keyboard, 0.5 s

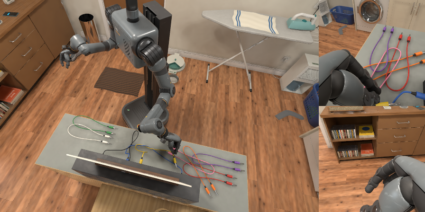R -622 907 880, -22 83 -51, -79 16 60, 11, tips 17 27 124, 25 65 125, 6 44 75, -13 40 67. L 132 957 288, 10 81 -57, -91 -16 -39, 0, tips 15 -39 124, 24 -49 124, 6 -44 75, -13 -40 66. Base. Camera 1076, 4 85 52, 100 -5 0

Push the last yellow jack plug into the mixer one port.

R> x1 L> a3 f59 w10 k6 q2 l1 z11 thumb 0 12 1 index 1 -13 0
